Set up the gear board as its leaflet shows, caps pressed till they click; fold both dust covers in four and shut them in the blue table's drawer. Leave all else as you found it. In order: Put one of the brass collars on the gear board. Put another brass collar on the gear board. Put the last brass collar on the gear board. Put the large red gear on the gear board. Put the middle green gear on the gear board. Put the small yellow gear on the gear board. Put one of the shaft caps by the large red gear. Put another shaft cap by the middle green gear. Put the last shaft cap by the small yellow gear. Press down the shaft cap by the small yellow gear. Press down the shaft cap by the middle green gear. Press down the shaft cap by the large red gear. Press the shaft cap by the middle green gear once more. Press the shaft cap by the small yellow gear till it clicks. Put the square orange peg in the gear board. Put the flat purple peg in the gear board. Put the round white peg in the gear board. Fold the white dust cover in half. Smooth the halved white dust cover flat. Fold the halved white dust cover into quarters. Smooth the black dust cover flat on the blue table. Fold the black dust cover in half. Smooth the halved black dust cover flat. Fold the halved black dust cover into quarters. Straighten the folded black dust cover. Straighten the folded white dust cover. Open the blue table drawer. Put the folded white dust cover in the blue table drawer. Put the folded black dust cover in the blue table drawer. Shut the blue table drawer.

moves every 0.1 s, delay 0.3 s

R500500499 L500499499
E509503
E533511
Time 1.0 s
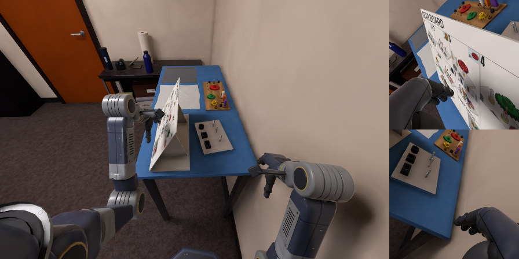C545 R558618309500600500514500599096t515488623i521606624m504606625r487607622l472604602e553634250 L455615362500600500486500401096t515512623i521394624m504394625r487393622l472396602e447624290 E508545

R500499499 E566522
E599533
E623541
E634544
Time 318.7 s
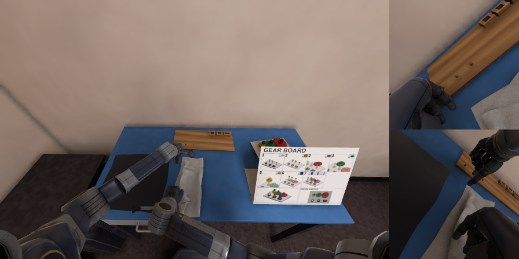C546 R473681308501600501511499599034t515513624i515581625m506543574r490540566l479539560e543635251 L477682368500600502490502401032t515486624i515421625m506456574r490460566l479460559e422618282 E500546

R499506499 L501505499
hold
hold
hold
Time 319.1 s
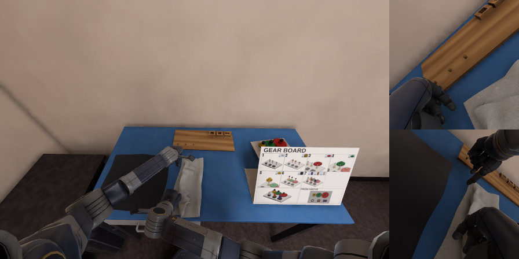C546 R471688308501600502516498599034t515513624i515581625m506543574r490540566l479539560e541634253 L477687368500600502490502401032t515485624i515421625m506456574r490460566l479460559e424619281 E500546

R499501500500501501500 L503502499501499500500
R498502501500503501500 L506506499
R499503501 L508506499500499500500e505498506
R501504500 L509503499
R501504499 L509501499
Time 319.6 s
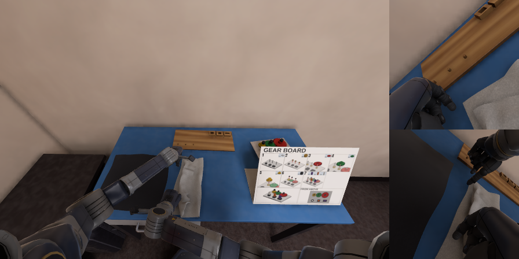C546 R471688308500600502517498599034t515513624i515581625m506543574r490540566l479539560e540634253 L478688368500600503490503401032t515485624i515421625m506456574r490460566l479460559e426620281 E500546

R501504499 L509501499
R501503499 L505501499
R501503499 L501502499
R500503499 L500504499
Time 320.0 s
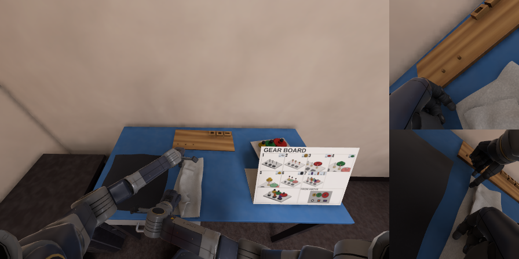C546 R470690308500600502518498598034t515513624i515581625m506543574r490540566l479539560e540634253 L481690368500600502491502400032t515485624i515421625m506456574r490460566l479460559e428619283 E500546

R500503499 L500504499
R501504499t501500500 L500503499
R501504499 Lt501500501
R501504499t502500500 L499504499
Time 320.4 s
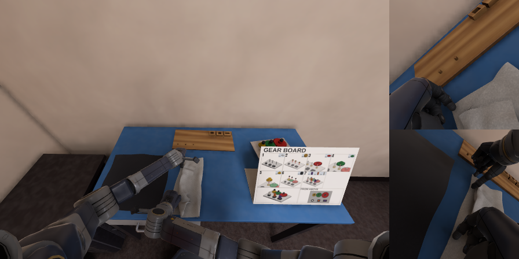C546 R470691308500600502518498598034t514513624i515581625m506543574r490540566l479539560e540634254 L482691368500600503491503400032t514486624i515421625m506456574r490460566l479460559e428619284 E500546

L499504499
hold
Rt503500501
Rt502504501i500496500 Lt501496500i500504500
Rt502505500i500495500 Lt501495500i500505500
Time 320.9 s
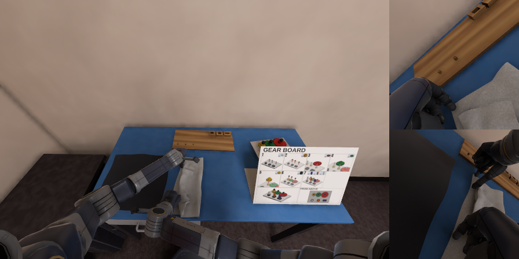C546 R470691309500600501518499598033t514513624i515581625m506543574r490540566l479539560e539634254 L482691368500600502491502400032t514486624i515421625m506456574r490460566l479460559e428619285 E500546

Ri500495500 Li500505500
Ri500495500 Li500505500
Rt501504500i500495500 Lt501495500i500505500
Rt501504500i500495500 Li500505500
Ri500495500 Li500505500
